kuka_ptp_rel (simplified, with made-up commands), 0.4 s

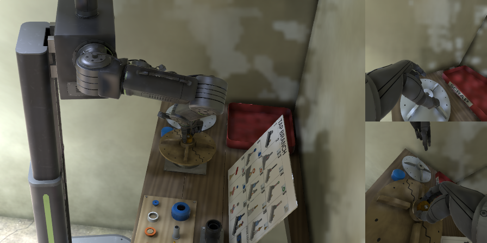R joints 88 18 -136 113 13 -33 88, 378 15 103, 0 0 -100, 52 85 0, 21, tips 15 22 104, 20 55 105, 5 56 104, -8 34 52, -18 33 47. L joints -31 24 -11 132 -33 -57 122, 388 252 149, 71 -29 -64, -38 -92 0, 42, tips 13 -2 105, 13 -77 105, 5 -36 62, -8 -34 55, -18 -33 50. Torso joints 900. Base. Camera 93 -1470 1279, 14 79 -59, 99 -13 6

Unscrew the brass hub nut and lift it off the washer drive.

R: PTP_REL {A1 4.03, A2 -10.45, A3 -6.26, A4 -17.78, A5 -13.57, A6 43.32, A7 -15.28}
R: GRIP(6.4)
R: SET_thumb({thumb_x -0.6, thumb_y 4.0, thumb_z -1.6})
R: SET_index({index_x 0.7, index_y -1.2, index_z -0.1})
R: SET_middle({middle_x 0.0, middle_y -1.6, middle_z -0.7})
R: SET_ring({ring_x 0.1, ring_y 0.8, ring_z -2.3})
R: SET_little({little_x -0.3, little_y 1.2, little_z -3.5})
L: PTP_REL {A1 -0.03, A2 -0.02, A3 0.00, A4 -0.12, A5 -0.07, A6 0.13, A7 0.08}
L: GRIP(42.4)
